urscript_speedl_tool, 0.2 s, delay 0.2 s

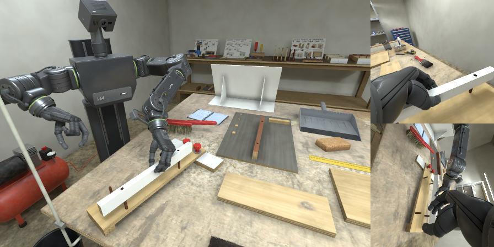R -337 295 472, 16 89 -43, 94 0 34, 28, tips 12 19 104, 20 60 105, 6 60 105, -8 34 56, -18 33 50. L -102 375 458, -34 85 -41, -76 0 64, 13, tips 13 -27 104, 20 -52 106, 5 -52 105, -8 -36 47, -18 -35 43. Base. Camera 476, -1 45 89, 100 3 0

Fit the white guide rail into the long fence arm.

speedl(in_tool([0.000, 0.000, 0.000, 0.00, 0.00, 0.00]), a=5) # right
rq_move(163) # right
set_thumb([0.000, 0.000, 0.000]) # right
set_index([0.000, 0.000, 0.000]) # right
set_middle([0.000, 0.000, 0.000]) # right
set_ring([0.000, 0.000, 0.000]) # right
set_little([0.000, 0.000, 0.000]) # right
speedl(in_tool([-0.008, 0.000, 0.015, 0.02, 0.01, 0.01]), a=5) # left
rq_move(255) # left
set_thumb([0.000, 0.000, 0.000]) # left
set_index([0.000, 0.000, 0.000]) # left
set_middle([0.000, 0.000, 0.000]) # left
set_ring([0.000, 0.000, 0.000]) # left
set_little([0.000, 0.000, 0.000]) # left
set_base([0.000, 0.000, 0.00])
